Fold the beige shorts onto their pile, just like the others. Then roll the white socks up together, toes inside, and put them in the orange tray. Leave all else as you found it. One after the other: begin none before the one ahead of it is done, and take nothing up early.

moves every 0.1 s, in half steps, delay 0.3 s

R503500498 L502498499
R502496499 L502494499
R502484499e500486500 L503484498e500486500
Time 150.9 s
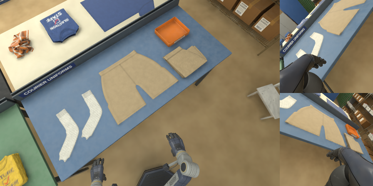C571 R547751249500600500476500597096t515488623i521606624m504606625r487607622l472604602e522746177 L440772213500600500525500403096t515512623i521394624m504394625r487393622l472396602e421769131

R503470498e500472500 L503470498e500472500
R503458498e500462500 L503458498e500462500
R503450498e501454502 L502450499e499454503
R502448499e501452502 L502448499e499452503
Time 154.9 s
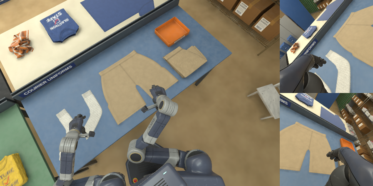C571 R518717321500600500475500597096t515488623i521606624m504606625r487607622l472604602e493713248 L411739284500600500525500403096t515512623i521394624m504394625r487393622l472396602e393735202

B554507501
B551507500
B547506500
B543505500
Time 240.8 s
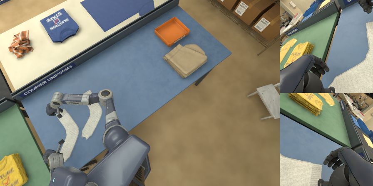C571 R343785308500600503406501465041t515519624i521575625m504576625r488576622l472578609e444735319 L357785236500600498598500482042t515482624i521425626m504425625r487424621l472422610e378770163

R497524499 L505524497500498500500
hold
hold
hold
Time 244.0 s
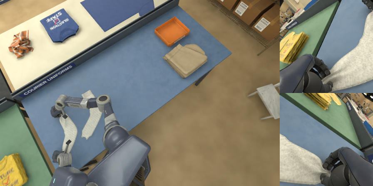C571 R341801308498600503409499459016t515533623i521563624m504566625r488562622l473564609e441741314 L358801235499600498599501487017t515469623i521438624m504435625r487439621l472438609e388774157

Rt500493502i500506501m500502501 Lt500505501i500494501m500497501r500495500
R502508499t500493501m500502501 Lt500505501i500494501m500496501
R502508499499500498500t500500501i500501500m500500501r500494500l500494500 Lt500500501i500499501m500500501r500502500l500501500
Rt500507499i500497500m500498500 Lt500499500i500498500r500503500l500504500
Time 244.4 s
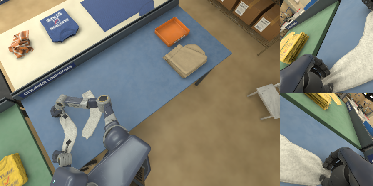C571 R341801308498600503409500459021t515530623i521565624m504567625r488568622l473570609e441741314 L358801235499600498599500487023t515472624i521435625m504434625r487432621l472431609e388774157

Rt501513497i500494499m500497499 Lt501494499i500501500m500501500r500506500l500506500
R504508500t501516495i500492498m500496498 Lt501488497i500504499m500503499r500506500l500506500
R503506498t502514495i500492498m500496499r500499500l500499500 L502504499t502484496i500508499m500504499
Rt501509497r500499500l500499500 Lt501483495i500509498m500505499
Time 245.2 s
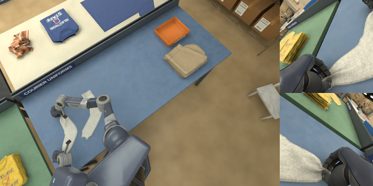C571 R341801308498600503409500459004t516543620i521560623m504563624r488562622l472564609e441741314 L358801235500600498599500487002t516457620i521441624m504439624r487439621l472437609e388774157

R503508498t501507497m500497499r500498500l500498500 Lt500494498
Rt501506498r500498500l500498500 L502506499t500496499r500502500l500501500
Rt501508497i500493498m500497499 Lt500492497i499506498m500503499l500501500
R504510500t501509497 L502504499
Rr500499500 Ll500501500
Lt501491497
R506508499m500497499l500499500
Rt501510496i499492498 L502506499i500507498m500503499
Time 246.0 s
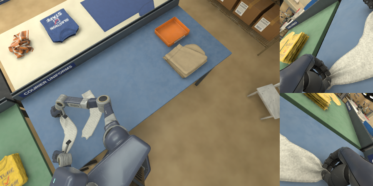C571 R341801308498600502409499459002t516543621i521560624m504560624r488558622l472560609e441741314 L358801235499600498599500486000t516457621i520441624m504441624r487443621l472441609e388774157

Lr500501500l500501500
Rr500499500 L502504499t501491496
hold
Rm500496499l500499500 Li500508498
hold
Lm500503499
Ri500491498 Lt501490496
Rt501511496 Lm500504499r500501500
Rr500499500 Ll500501500
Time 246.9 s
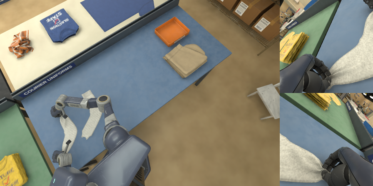C571 R341801308498600502409499459001t516543622i520559625m504559624r488557622l472558609e441742314 L358801235499600498599500487000t516457621i521442624m504442624r487444621l472442609e388774157

R504510500i500491497m501496499l500499500 Lt501489496
Rt501512495 Li499508497
Rr500499500
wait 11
R504508500 L502502499
R506496499 L503490498
R508480498 L504474500
R509462499m500495498 L508460502i500509497
R512452500 L511454503
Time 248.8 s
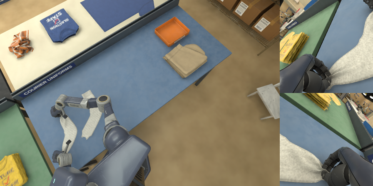C571 R341801308498600502409499459001t516543622i521559625m504559625r488555622l472557609e441741314 L359801235500600498599500487000t516456622i520441624m504443624r487445621l472443609e388774158

R514448501 L513450502r500501500
R516446500 L513448502
R518444503e514474520 L516446504
R521448504 L517446509e496500544
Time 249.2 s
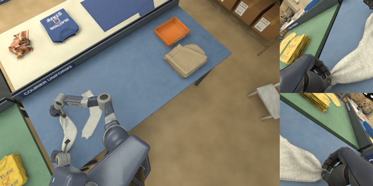C571 R343793308499600503409500459001t516543622i521559625m504559625r488555622l472557609e444739317 L360792236500600498599500487000t516456622i521441625m504443624r487445621l472443609e384773162

R518458503 L517452513503502501500e548522553
R517470502500502500500 L515470505e583532546
R516474504 L512478497e583524539
R515474503 L511480496498500501500e571514537
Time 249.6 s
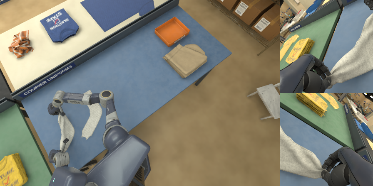C571 R347782309499600503409500459001t516543622i521559625m504559625r488555622l472557609e448734321 L363780238500600499599500486000t516456622i521441625m504443624r487446621l472443609e385774172

R515474503499502498500 L512478500e559506537
R516476504 L512478500498502501500e554502536
R517476506500502500500 L513478502e549500536
R519476505502502499500 L515478503500502500500e550498538
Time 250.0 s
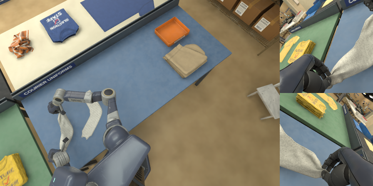C571 R350776310499600503408500460001t516543622i521559625m504559625r488555622l472557609e451732323 L366775238500600498599500486000t516456622i521441625m504443624r487446621l472443609e401778180

R525470506502504499500 L519472505500504500500e553494543
R530466508 L524468505500504500500e554488545
R531468510500504500500 L524470505500504500500e548486542
R526476508 L521476504e538486533
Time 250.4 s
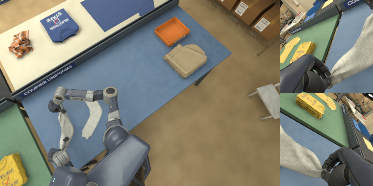C571 R354771312500600503407501462001t516543622i521559625m504559625r488555622l472557609e454730325 L369770239500600498599500484000t516456622i521441625m504443624r487446621l472443609e412777188

R516486504499502498500 L513488502e520490518
hold
hold
R498500497
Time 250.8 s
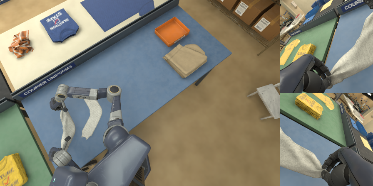C571 R360765314499600503406501465001t516543622i521559625m504559625r488555622l472557609e459728326 L373764240500600498598500481000t516456622i521441625m504443624r487446621l472443609e420775195

hold
hold
hold
R500498496 L501498497
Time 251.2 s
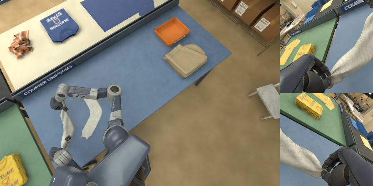C571 R360765314500600503406501465001t516543622i521559625m504559625r488555622l472557609e459728326 L373764240500600498598500482000t516456622i521441625m504443624r487446621l472443609e420775195

hold
hold
hold
hold
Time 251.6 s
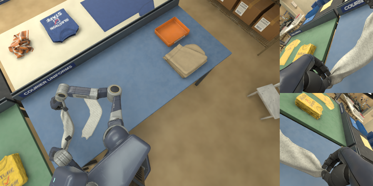C571 R360765314500600503406501465001t516543622i521559625m504559625r488555622l472557609e459728326 L373764240500600498598500481000t516456622i521441625m504443624r487446621l472443609e420775195

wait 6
B499495500
B495486500
B491474500
R509498504501500502500 B488464500
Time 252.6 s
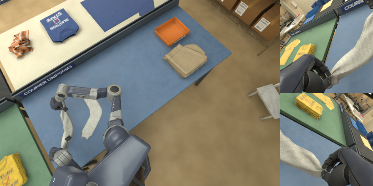C571 R360765314500600503406501465001t516543622i521559625m504559625r488555622l472557609e459728326 L373764240500600498598500481000t516456622i521441625m504443624r487446621l472443609e420775195

B485454501
B483447501
B481443501
B480441500
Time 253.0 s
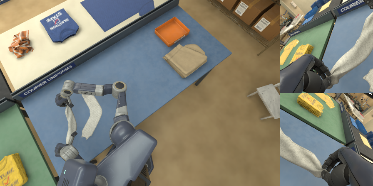C571 R370764322500600504406501465001t516543622i521559625m504559625r488555622l472557609e467728333 L383764248500600498598500482000t516456622i521441625m504443624r487446621l472443609e429775201

B480441501
B482444501
B484449501
R497500495 B486456500
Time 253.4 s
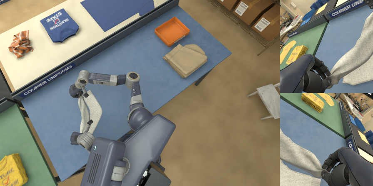C571 R394765340500600503406501465001t516543622i521559625m504559625r488555622l472557609e493728353 L407764267500600498598500482000t516456622i521441625m504443624r487446621l472443609e454775221

B488465500
B491475500
B496487500
hold
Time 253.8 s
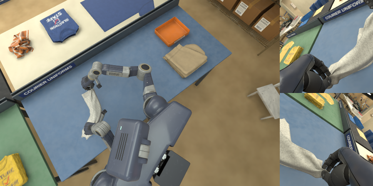C571 R408765353500600503407501464001t516543622i521559625m504559625r488555622l472557609e505728364 L422764279499600497598500482000t516456622i521441625m504443624r487446621l472443609e468775232

hold
hold
hold
hold
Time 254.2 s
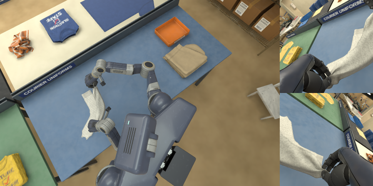C571 R412765355500600503407501464001t516543622i521559625m504559625r488555622l472557609e511728368 L426764282500600498598500482000t516456622i521441625m504443624r487446621l472443609e473775236

hold
hold
hold
hold
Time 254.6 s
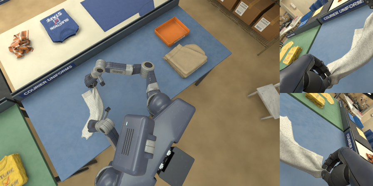C571 R412765355500600503407501464001t516543622i521559625m504559625r488555622l472557609e511728368 L426764282499600498598500482000t516456622i521441625m504443624r487446621l472443609e473775236

hold
hold
hold
hold
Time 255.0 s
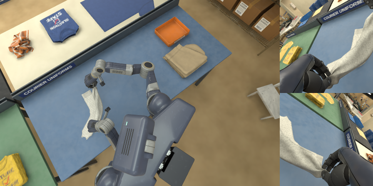C571 R412765355500600503407501464001t516543622i521559625m504559625r488555622l472557609e511728368 L426764282500600498598500482000t516456622i521441625m504443624r487446621l472443609e473775236

R501498497
hold
hold
hold
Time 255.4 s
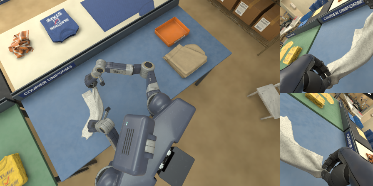C571 R412765355500600503407501464001t516543622i521559625m504559625r488555622l472557609e511728368 L426764282500600498598500482000t516456622i521441625m504443624r487446621l472443609e473775236

hold
hold
hold
hold
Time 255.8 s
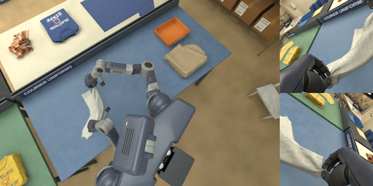C571 R412765355500600503407501464001t516543622i521559625m504559625r488555622l472557609e511728368 L426764282500600498598500482000t516456622i521441625m504443624r487446621l472443609e473775236

hold
hold
hold
hold
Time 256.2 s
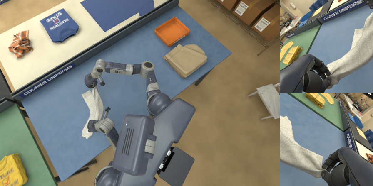C571 R412765355500600503407501464001t516543622i521559625m504559625r488555622l472557609e511728368 L426764282500600498598500482000t516456622i521441625m504443624r487446621l472443609e473775236

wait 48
R503506494500502500500 L499508494500502500500
R507516489500504500500 L494518490500504500500
R508520486501506502500 L492522486500506500500
R505522488501506502500 L489524485502506499500
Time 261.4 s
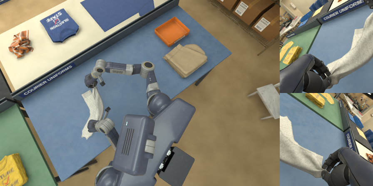C571 R412765355500600503406501465001t516543622i521559625m504559625r488555622l472557609e511728368 L426764282500600498598500482000t516456622i521441625m504443624r487446621l472443609e473775236

R503524489500506500500 L487526487502506499500
R500526488 L485528486500506500500
R497524490500502500500 L484528484
R490524492 L479526484
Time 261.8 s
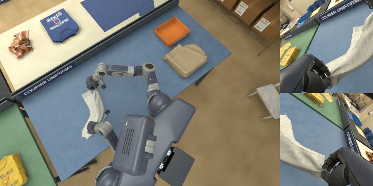C571 R413771353499600503405501469001t516543622i521559625m504559625r488555622l472557609e514732367 L424770279500600498597500477000t516456622i521441625m504443624r487446621l472443609e472777228

R477524493 L472524488
R466524494 L468524493
R462524494e467500491 L465526495
R464526493e467500491 L465526495
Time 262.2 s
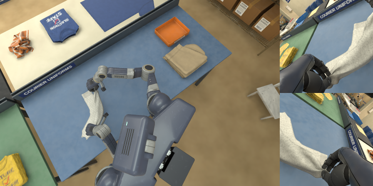C571 R411776351500600503405501470001t516543622i521559625m504559625r488555622l472557609e511735365 L419776277500600498597499475000t516456622i521441625m504443624r487446621l472443609e471779221

R464526493e468502489 L464526493
R466524494 L465526492
R466524494 L468526493
R468526493 L469526495
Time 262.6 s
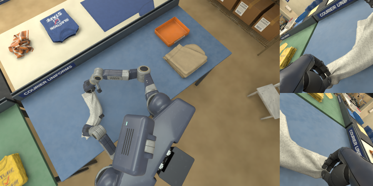C571 R403782351500600503405501470001t516543622i521559625m504559625r488555622l472557609e506735364 L412782276500600497597499475000t516456622i521441625m504443624r487446621l472443609e470779220

R471526494 L469526495
R472524496 L471526494
R474524495 L475526494
R478524494 L478524494
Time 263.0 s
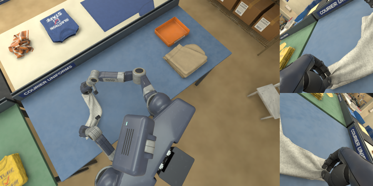C571 R395788350500600503405501470001t516543622i521559625m504559625r488555622l472557609e497736360 L403788275500600498597499475000t516456622i521441625m504443624r487446621l472443609e470779218

R482524497 L482524497
R485522497 L485524497
R489522497 L489522497
R494518497 L494518497
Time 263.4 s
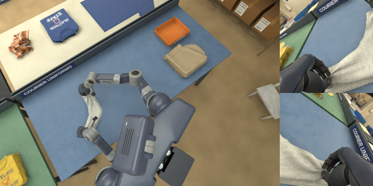C571 R390793349500600503405501470001t516543622i521559625m504559625r488555622l472557609e492737357 L398793275500600498597499475000t516456622i521441625m504443624r487446621l472443609e469779217

R499510498501502502500 L496510498
R501502497
L502500499
hold
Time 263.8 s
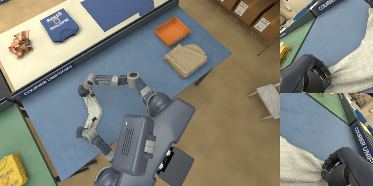C571 R388798349500600503405501470001t516543622i521559625m504559625r488555622l472557609e489739355 L396798274500600498597499475000t516456622i521441625m504443624r487446621l472443609e469779216

hold
hold
hold
L501498502
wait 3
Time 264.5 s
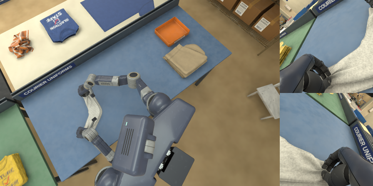C571 R388798349499600504404500471001t516543622i521559625m504559625r488555622l472557609e489739354 L396798274500600498597500476000t516456622i521441625m504443624r487446621l472443609e469779216

R502498499
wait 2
R506500499 L506502499
R509504499 L511506498
R512506500 L511504498
R510504501 L509502499
Rt501507497i500494498m500497499r500502500l500502500 Lt500494498i500506498m501501500r500498500l500499500
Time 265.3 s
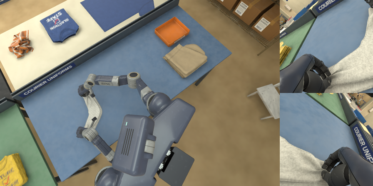C571 R388798349499600504404500471001t516543622i521559625m504559625r488555622l472557609e490739355 L396798275500600498597500476000t516456622i521441625m504443624r487446621l472443609e469779216

Rt500497501i500499500m500501500r500505500l500505500 Lt499504501i500501500m500498501r500494500l500495500
Rt499490502i500503500m500503500r500507500l500507500 L502500499t499511503i500497501m500495501r500492500l500494500
Rt499489502i500504500r500506500 Lt499513503r500493500l500493500
Rt499490502m500503501 L502500499t499510502
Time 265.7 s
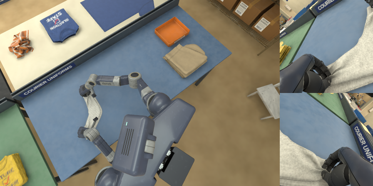C571 R389799349499600504404500471002t516542622i521559625m504559625r488556622l472558609e491740355 L398799275500600498597500475000t516457622i521441625m504442625r487445621l472443609e470779214

Rt500496501 Lt500504500
hold
Rt500497500i500504501m500504500r500504500l500505500 Lt500502500i500497500m500497500r500497500l501497500
Lt500504500i500495500m500496500r500496500l501496500
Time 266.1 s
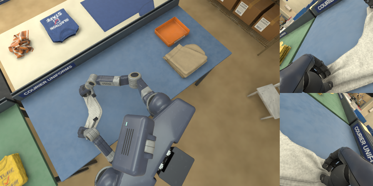C571 R389799349499600504404500471015t515532624i521562625m504562625r488562622l472564609e491740355 L398799275500600498597500475015t515468625i521439626m504438625r487438621l472436609e470779214

Rt500497500i500503500
Lt500502500l500498500
Rt500497500i500503500m500503500r500503500l501503500 Lt500503500i500497500m500497500r500497500l500497500
Rt500496500i500504500m500504500r500504500 Lt500504500i500496500m500496500r500496500l500496500
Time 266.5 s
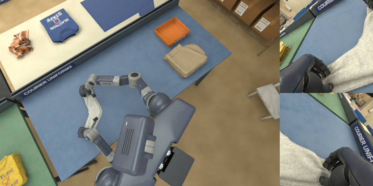C571 R389799349499600504404500471022t515528625i521566626m504566625r488566622l472568609e491740355 L398799275500600498597500475021t515471624i521435626m504435625r487434621l473432609e470779214

Ri500503500m500503500l500503500 Li500497500
Lt500502500
Rt501497500i500503500m500503500r500503500l500503500 Lt500503500i500497500m500497500r500497500l500497500
Rt501496500i500504500m500504500r500503500l500504500 Lt500504500i500496500m500496500r500497500l500497500
Ri500503500 Lt500503500l500497500
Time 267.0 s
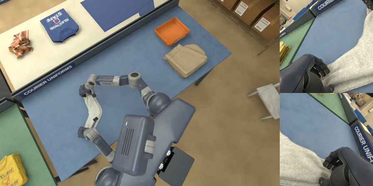C571 R389799349499600504404500471030t514524625i521570625m504570625r488570622l472572609e491740355 L398799275500600498597500476031t515476624i521430626m504430625r487430621l473428609e470779214

Rt500498500
Rt500496500i500503500m500503500r500504500l500503500 Lt500504500i500497500m500497500r500496500l500496500
Rm500503500 Li500497500
hold
Rl500501500
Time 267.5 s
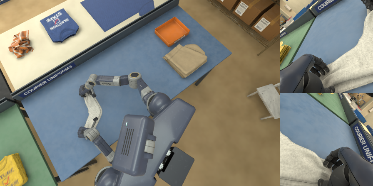C571 R389799349499600504404500471038t515521624i521573625m504574625r488573622l472576609e491740355 L398799275500600498597500476038t515479624i521427626m504426625r487427621l473424609e470779214

hold
R503490498 L502492499
R503482498 L502482499
R502472499e498484508 L501472497
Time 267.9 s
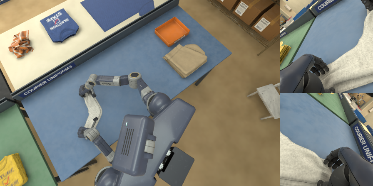C571 R389799349499600504404500471044t515517624i521576625m504576625r487577622l472578609e491740355 L398799275500600498597500476044t515483624i521424626m504424625r487423621l473421609e470779214

R503464498e500480512 L501466497500502500500
R518460499497500499500e515486517 L497464495501512502500
R534460499 L493470488500520500500
R540460497497502499500 L492472486500524500500
